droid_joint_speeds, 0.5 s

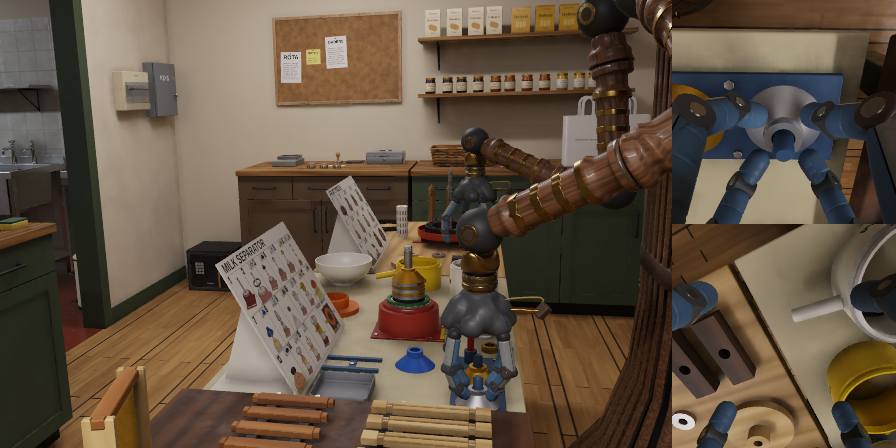R joints 51 -15 -26 125 -7 -112 -49, 400 -349 920, -1 0 -100, 93 36 -1, 148, tips 0 -84 179, 84 0 179, 0 84 179, -83 0 179. L joints 97 66 -132 108 50 -62 -14, 384 493 824, 0 0 -100, -72 69 0, 46, tips 0 33 179, 33 0 178, 0 -33 178, -32 1 178. Torso joints 553. Base. Camera 382 1612 1337, 22 -96 -19, -98 -22 -3

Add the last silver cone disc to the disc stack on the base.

[0.00, 0.00, 0.00, 0.00, 0.00, 0.00, 0.00, 0.24, 0.000, 0.000, 0.000, 0.000, 0.000, 0.000, 0.000, 0.000, 0.000, 0.000, 0.000, 0.000, 0.00, 0.00, 0.00, 0.00, 0.00, 0.00, 0.00, 0.83, 0.000, -0.010, 0.000, -0.014, -0.002, 0.000, 0.000, 0.015, 0.000, 0.007, -0.002, 0.000, 0.000, 0.000, 0.000, 0.000]
